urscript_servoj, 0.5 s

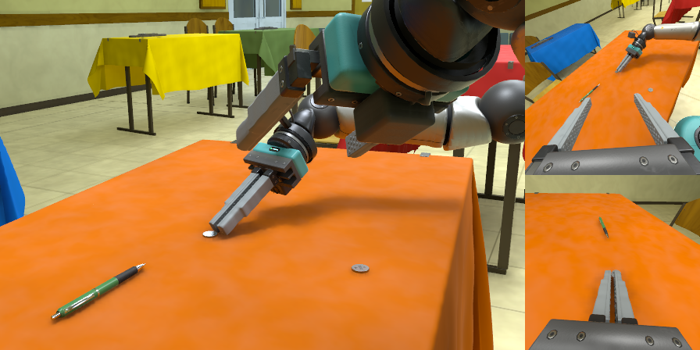R joints 42 4 -26 56 -110 61 -65, 554 79 15, 27 81 -52, 95 -31 0, 6. L joints -10 36 50 127 -89 91 -41, 336 308 192, 67 -53 -52, -68 -71 -15, 80. Torso joints 151. Camera 161 713 284, 45 -85 -26, -89 -46 -1
servoj([0.7337, 0.0629, -0.4562, 0.9749, -1.9151, 1.0632, -1.1316]) # right
rq_move(237) # right
servoj([-0.1795, 0.6343, 0.8732, 2.2180, -1.5546, 1.5876, -0.7146]) # left
rq_move(0) # left
set_torso([0.151])

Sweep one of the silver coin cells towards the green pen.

servoj([0.8117, -0.0312, -0.4794, 0.8088, -1.9206, 0.9987, -1.1707]) # right
rq_move(230) # right
servoj([-0.1790, 0.6348, 0.8722, 2.2164, -1.5545, 1.5873, -0.7152]) # left
